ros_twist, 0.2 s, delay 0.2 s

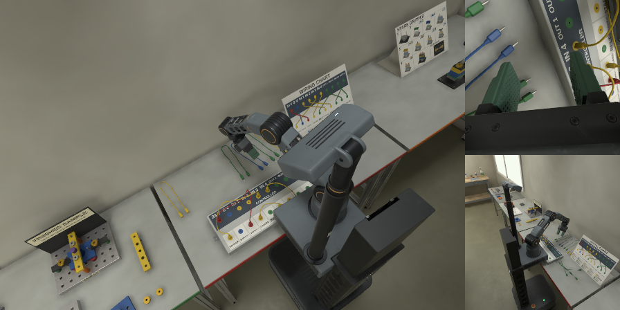R 470 103 147, -62 -31 -72, -78 21 59, 60. Base. Camera -258 479 1287, 55 -20 -81, -51 -85 -13

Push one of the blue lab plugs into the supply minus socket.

twist: {linear: {x: 0.006, y: -0.049, z: -0.030}, angular: {x: -0.70, y: -0.06, z: -0.72}}
gripper: {position: 0.060}
cmd_vel: {linear: {x: 0.000, y: 0.000}, angular: {z: 0.00}}
